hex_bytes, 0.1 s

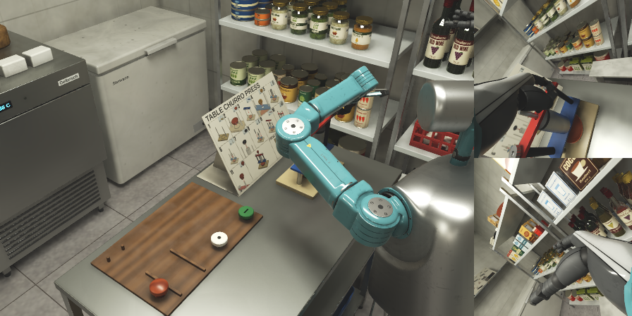R 652 444 1319, -81 -3 58, 58 2 81, 96, tips 15 -12 123, 21 106 124, 4 106 125. L 336 759 1246, 0 100 1, 33 1 -95, 0, tips 33 -78 95, 29 -102 124, 6 -41 64. Base. Camera 991, 0 59 81, 100 0 0

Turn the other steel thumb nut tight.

8008008008008008000008008008008008008008008008007DA809809800800800FFF800800800800800800800800800800800800
